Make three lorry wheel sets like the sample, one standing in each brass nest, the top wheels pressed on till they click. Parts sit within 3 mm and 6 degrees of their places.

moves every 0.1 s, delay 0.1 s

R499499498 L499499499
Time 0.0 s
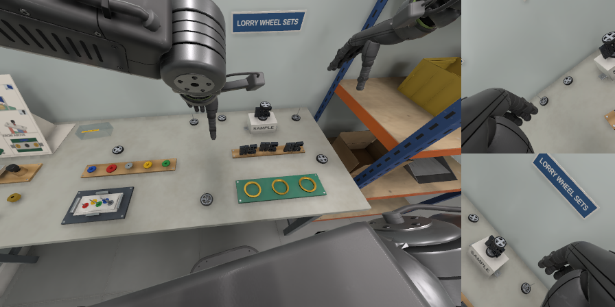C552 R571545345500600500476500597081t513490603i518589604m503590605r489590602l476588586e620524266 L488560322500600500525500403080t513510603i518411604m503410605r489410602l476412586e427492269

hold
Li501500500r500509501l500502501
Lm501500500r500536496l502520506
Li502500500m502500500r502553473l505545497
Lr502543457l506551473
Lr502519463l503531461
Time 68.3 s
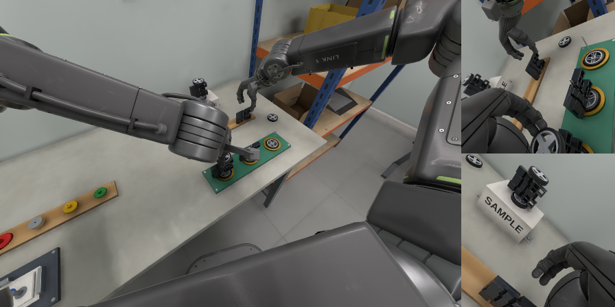C553 R516585373500600500444500583047t512509605i520569605m506569605r492534555l482533550e583513309 L496581312500600500488500401037t513489604i520440605m506439605r492464547l482465543e422510284

L499505498
L499505499t500486499m499505499r500499499
hold
hold
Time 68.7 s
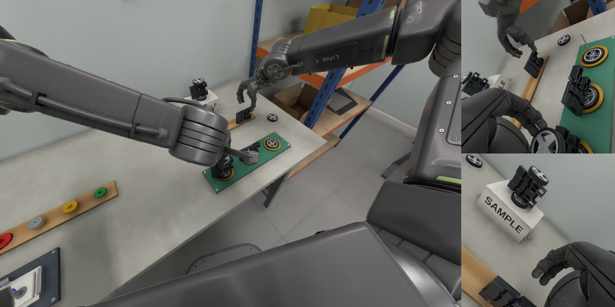C553 R516585373500600500444500583047t512509605i520569605m506569605r492534555l482533550e583513309 L496583312500600500488500401037t512489605i520440605m506438605r492464547l482465543e422511285

hold
hold
Lt501493499i500504499m500503499
L500499498500499500500t501500500i500501500m500501500
L500499498500498500500t500501500i500499500m500499500
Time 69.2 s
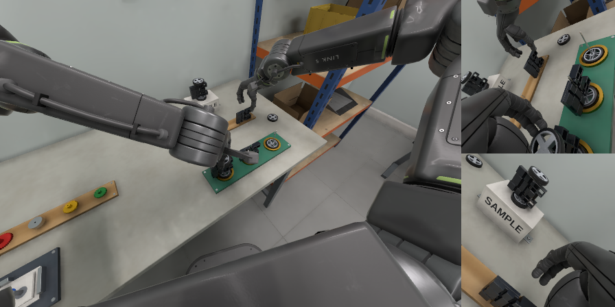C553 R516585373500600500444500583047t512509605i520569605m506569605r492534555l482533550e583513309 L496583312500600500488500401038t512489605i520439605m505438606r492464547l482465543e422511285

L500498499t500501500i500498500m500498500
L499494499500500500500t500501500i500497500m500497500
L499489500500501500500t500502500i500497500m500497500
L499486503t500507500i500490500m500491500r500501503l500500502
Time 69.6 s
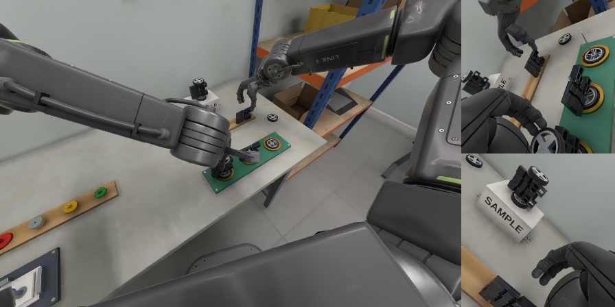C553 R516585373500600500444500583047t512509605i520569605m506569605r492534555l482533550e583513309 L496582312500600500489500401042t512491605i520437605m505436606r492464547l482465543e422511284

L500486508500501500500t500505500i500490500m500491500l500501503
L501490515t500502500r500502506l500502505
L502494520r500501504
L501500518l500500503e503503503
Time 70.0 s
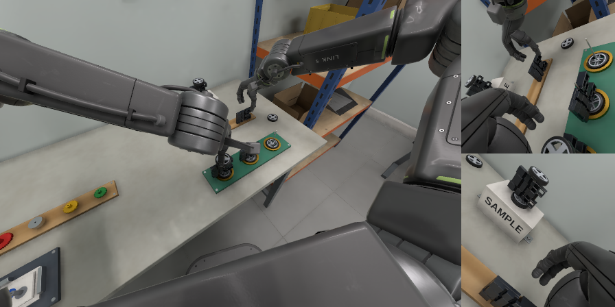C552 R516585373500600500444500583047t512509605i520569605m506569605r492534555l482533550e583513309 L496578315500600500488500401057t512496605i520427605m505427606r492466551l482467547e421510284

L501504513r500500502l501500501
L500508507l501500501
L500510503r500500502l500500501
L500511500l500500501
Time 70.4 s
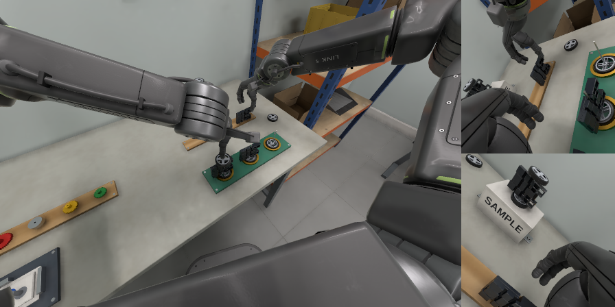C553 R516585373500600500444500583047t512509605i520569605m506569605r492534555l482533550e583513309 L497580319500600500488500401056t512496605i520426605m505426606r492466554l482467549e422511285

L500510499l500500501
L500509499
L499511499t501498500r500501501
L499513499
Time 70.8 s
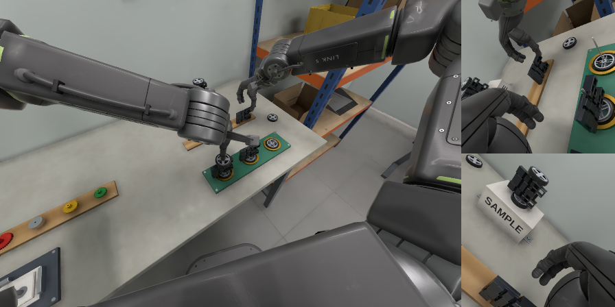C552 R516585373500600500444500583047t512509605i520569605m506569605r492534555l482533550e583514309 L497582320500600499488500401058t512497605i520426605m505426606r492466555l482467550e423513286

L498514499t501497500
L498516498
L498517498t502496501
Lt503496501
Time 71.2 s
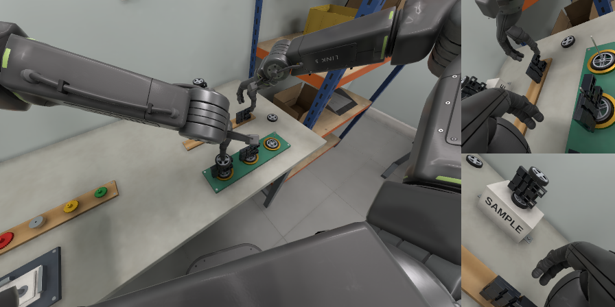C552 R516585373500600500444500583047t512509605i520569605m506569605r492534555l482533550e582514310 L497583320501600498488498401058t511497604i520426605m505426606r492467556l482467550e423513287

L498516499t503496501
L498509499t503495501
L498501499t504495501
L498494499
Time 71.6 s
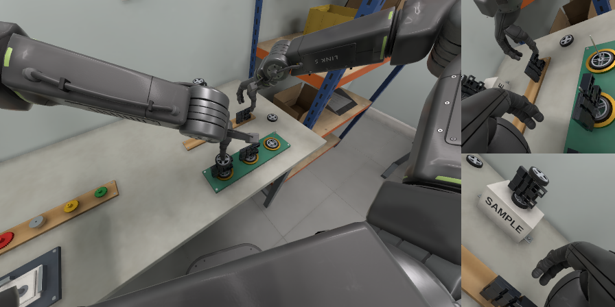C552 R516585373500600500444500583047t512509605i520569605m506569605r492534555l482533550e582514310 L497583320500600496488496401057t511496604i520426605m505426606r492467556l482467550e423513287

L498488497t504495501
L499486493t503495501e499489493
L498487487t500499501
L497492480t498502500
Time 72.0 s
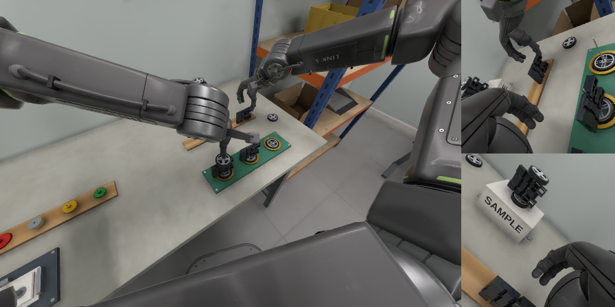C553 R516585373500600500444500583047t512509605i520569605m506569605r492534555l482533550e583513308 L497579319500600499488499401053t515492605i520426605m505426606r492467556l482467550e422511284

L497498477t498503500
L497504479t498502499
L498508485
L499507491
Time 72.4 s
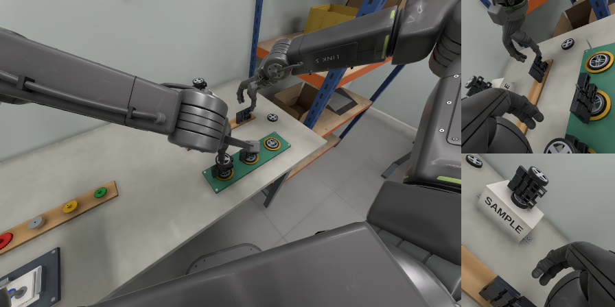C553 R516585373500600500444500583047t512509605i520569605m506569605r492534555l482533550e583513309 L496579313500600500488500401055t513494605i520426605m505426606r492467556l482467550e421509283

hold
hold
hold
hold
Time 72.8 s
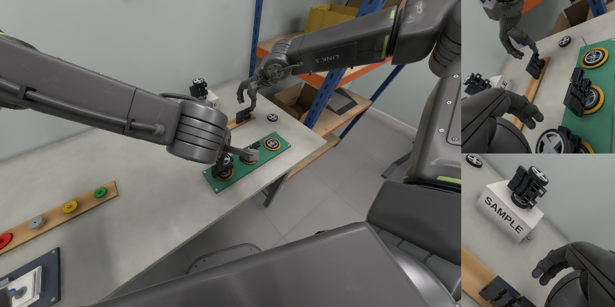C553 R516585373500600500444500583047t512509605i520569605m506569605r492534555l482533550e583513309 L496581311500600500488500401055t512495604i520426605m505426606r492467556l482467550e422510284

L499505499t500494500i500505500m500505500
L499509499
L499509499i500505500m500505500
L499506499t500495500i500505500m500506500
Li500505500m500506500
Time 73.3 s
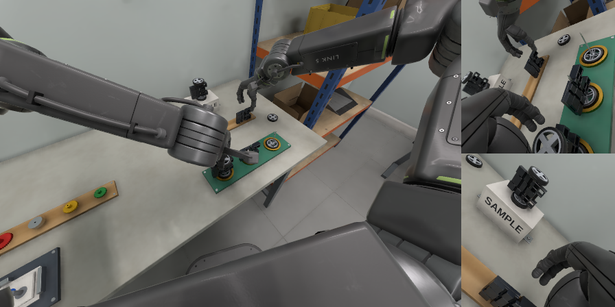C553 R516585373500600500444500583047t512509605i520569605m506569605r492534555l482533550e583513309 L496583311500600500488500401045t512489604i520432605m505432606r492467556l482467550e422511285

L500501499t500496500i500505500m500506499
Lt500501500i500505500m500501499
Lt500499500i500501500m500501500
L499497499t501493499i499502499m500503499r500500499l500500499
